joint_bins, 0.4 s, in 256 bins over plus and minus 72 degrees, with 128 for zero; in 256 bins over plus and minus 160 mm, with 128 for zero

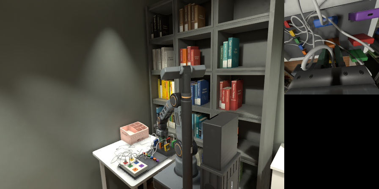R joints 22 4 131 2 41 -24, 370 -121 121, 6 0 -100, 1 -100 0, 20. Torso joints 400. Base. Camera -495 832 762, 74 -65 -18, -67 -74 -6

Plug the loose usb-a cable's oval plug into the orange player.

128 118 121 127 145 129 54 128 128 128 128
